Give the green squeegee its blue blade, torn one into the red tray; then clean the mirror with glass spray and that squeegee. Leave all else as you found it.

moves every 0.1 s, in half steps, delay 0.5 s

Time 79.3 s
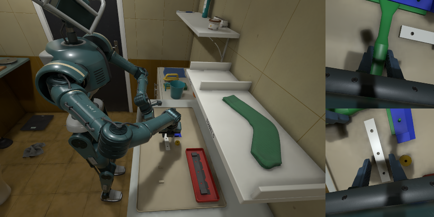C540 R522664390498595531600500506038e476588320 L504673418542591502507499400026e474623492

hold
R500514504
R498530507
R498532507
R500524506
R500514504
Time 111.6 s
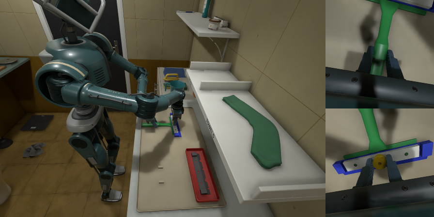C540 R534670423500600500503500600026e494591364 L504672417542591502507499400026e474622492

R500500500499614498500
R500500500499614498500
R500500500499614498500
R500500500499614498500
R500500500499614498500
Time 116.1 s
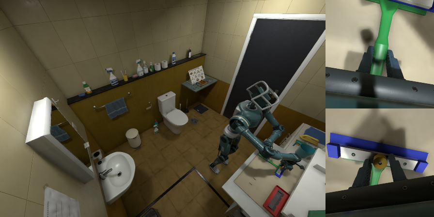C542 R775840376500600500462500408036e704762380 L755842399524591465418499442026e803792463

R500500500500388500500
R500500500500386500500
R500500500500388500500
R500500500502386502500
R500500500500386502500
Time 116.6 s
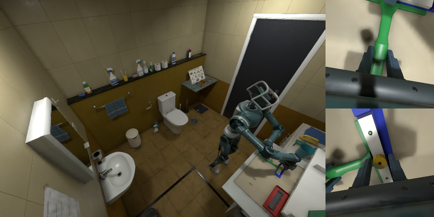C542 R774840376500600500561500421036e703762380 L755842399524591465418499442026e803792463

R500500500500388500500
R500500500502386500500
R500500500502386500500
R500500502500386500500
R500500500500396500500
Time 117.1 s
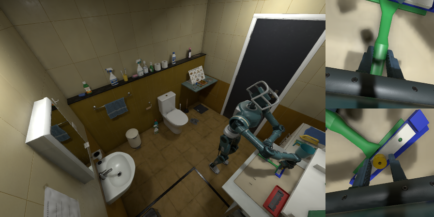C542 R774840376500600500599500513036e704762380 L755842399524591465418499442026e803792464

R500500500500434500500
R500500500
R500500500500496500500
R500500500500500500463
hold
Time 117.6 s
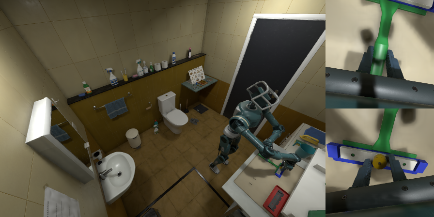C542 R774840376500600500539500592036e704762380 L755842399524591465418499442026e803792464

hold
hold
hold
hold
R500500500500508500500
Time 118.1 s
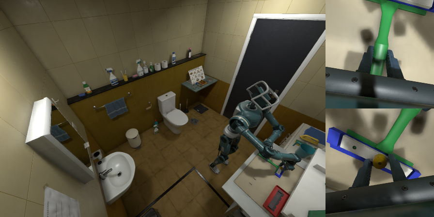C542 R774840376500600500521500598032e704762380 L755842399524591465418499442026e803792464

R500500500500546500500
R500500500500588500500e502494500
R500500500500610500500
R500500500500612500500
R500500500500614500500
R500500500498614500500
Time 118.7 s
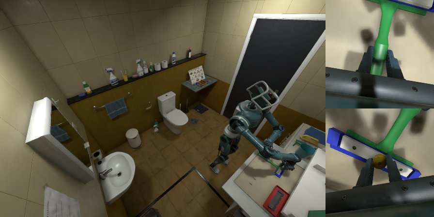C542 R774840376500600500523500597026e704762380 L755842399524591465418499442026e803792464

R500500500498614500500
R500500500498614500500
R500500500500614500500
R500500500498614500500
R500498500498614500500
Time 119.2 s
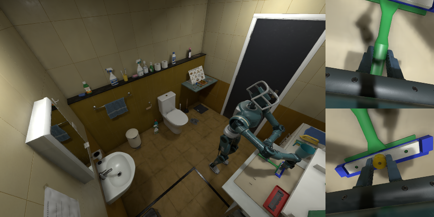C542 R774840376500600500592500540026e704761380 L755842399524591465418499442026e803792464

R500498500498612500500e500494500
R500500500498612500500
R500500500498614500500
R500500500498614500500
R500500500498612500500
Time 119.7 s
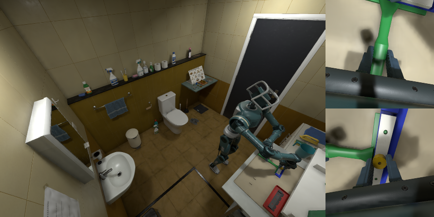C542 R774840376500600500581500441026e704762380 L755842399524591465418499442026e803792464

R500500500498614500500
R500500500498614500500
R500500500498614500500
R500500500498612500500e504492499
R500500500498614502500
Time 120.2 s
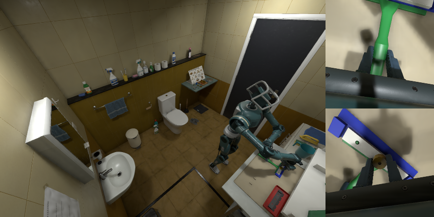C542 R774840376500600500490500400026e704762380 L755842399524591465418499442026e803792464

R500498500498614502500
R500498500500616500500
R500500500500612500500
R500500500500614502500
R500498500500616502500
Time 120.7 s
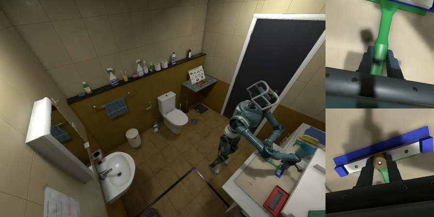C542 R774841376501600500409501458026e703762380 L754843399524591465418499442026e803792464

R500498500500614502500
R500498500500604500500
R500498500500568500500
hold
hold
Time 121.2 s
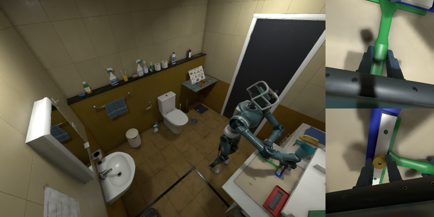C542 R774841376501600500418500558026e703762380 L755842399523591465418499442026e803792464

R500500500500500502500
hold
hold
R500498500500500500510
hold
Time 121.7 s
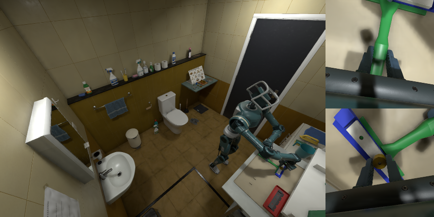C542 R775840376501600500476500597026e703763380 L755842399524591465418499442026e803792463

hold
hold
R500500500500492500500
R500500500500454500500
R498500500500414500500
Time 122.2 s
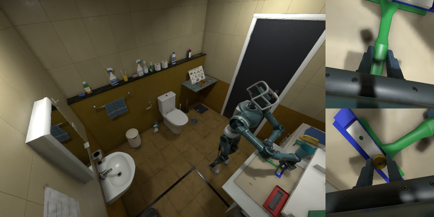C542 R775840376500600500476500597030e703763380 L755842399524591465418499442026e803792464

R498500500500394500500
R500500500500390500500
R500500500500388500500
R500500500500386502500
R500500500500388502500
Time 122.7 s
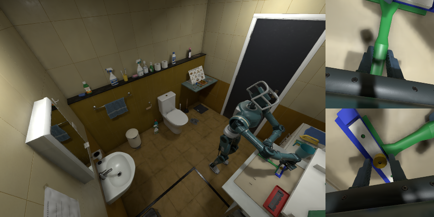C542 R775840376500600500463500593036e703762380 L755842399524591465418499442026e803792463

R502500500502388500500
R500500500502388500500
R500500500500388500500
R500500500500388500500
R500500500500388500500
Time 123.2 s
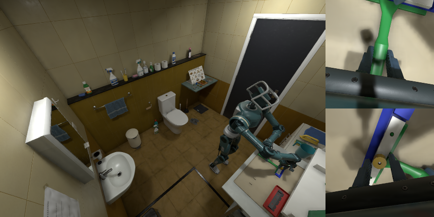C542 R774840376500600500402500519036e703762380 L755842399524591465418499442026e803792463

R500500500500388500500
R500500500502388500500
R500500500502390500500
R500500502500396500500
R500500500500434500500
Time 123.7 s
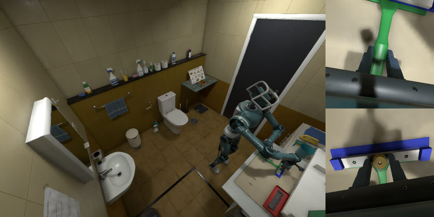C542 R775840376500600500434500425036e704762380 L755842399524591465418499442026e803792463

R498500500500474500500
R500500500
R500500500500500500464
hold
hold
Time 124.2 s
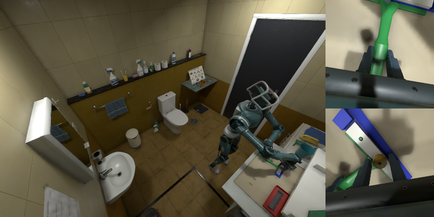C542 R775840376500600500527500404036e704762380 L755842399524591465418499442026e803792463

hold
R500500500500508500500
R500500500500546500500
R500500500500588500500e502494500
R500500500500608500500
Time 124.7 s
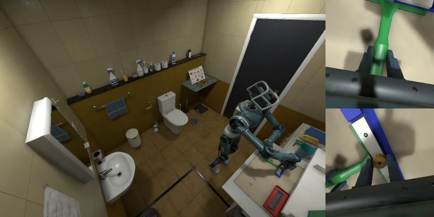C542 R774840376500600500539500408028e704762380 L755842399524591465418499442026e803792463

R500500500498612500500
R500500500498614500500
R500500500500608500500
R500500500500492500500 L500500500500500500500
R500500500500448500500
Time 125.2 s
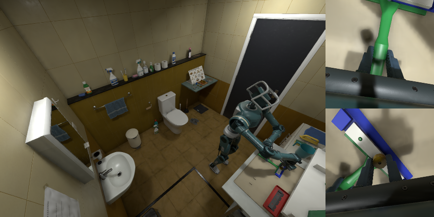C542 R774840376500600500506500400027e704762380 L755842399524591465418499442026e803792463

hold
hold
hold
R500500500500498500516 L500500500500502500524
hold
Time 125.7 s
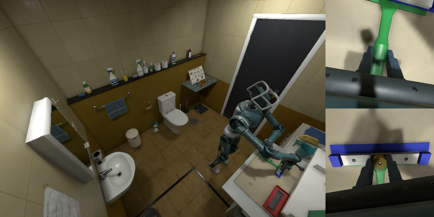C542 R775840376500600500442500419027e704762380 L755842399523591465418499443026e803792464

hold
hold
hold
hold
R500498500 L500498502
R498482500498500500500 L497482507
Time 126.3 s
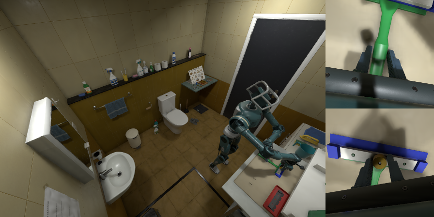C542 R775840376500600500452500412035e704762380 L754843399524591465418499443037e803792464

R498464502498502498500 L492460513500500500510
R497470506495510493500 L490444522495500505500
R494488511490518488500 L492440529492498511500
R490498512486524485500 L503452529486498518500
R489500514485528483500 L514470525479498525500
R489500514485528483500 L520480526476498528500e559506574
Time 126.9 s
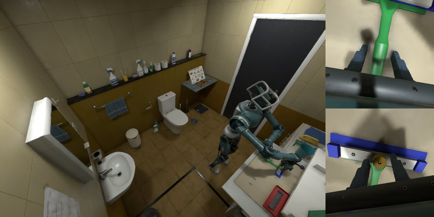C542 R774839376500600499452500412042e703761380 L754841399523591465418499443050e803792464

R489498514485526483500 L520482524476498528500
R489498514487526483500 L518482524476498528500
R490498512489522484500 L518480522478498528500
R492500509492518488500 L520480524478498528500
R495500505495512493500 L520480524476498528500
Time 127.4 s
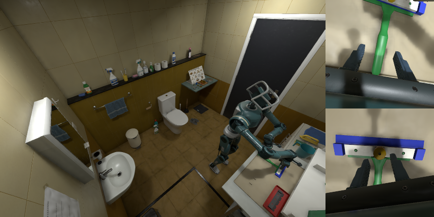C542 R772835378510599489438498422042e696757376 L754828406512589456420482443060e812792471

R497500504496506497500 L520480524476498528500
L522478524476500528500
L522478524476500528500
L520476524476498528500e516472590
L520476524476498528500
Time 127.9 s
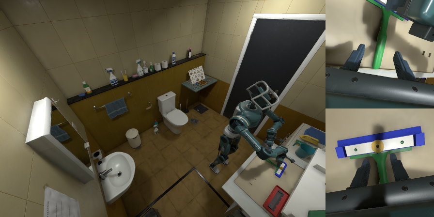C542 R770834381520595474422499437042e692757375 L759823413490578438430450449060e824793494

L520476524476498528500
L522476524476498528500
L522474524476498528500
L520476524479500527500
L516480521481500525500
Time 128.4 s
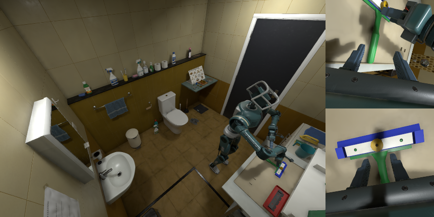C542 R770835382521594472421499439042e692757375 L765817420472558424448424462060e830788520

L513484517484500519500
L510488512490500512500
L505494505495500507500
L502498500
hold
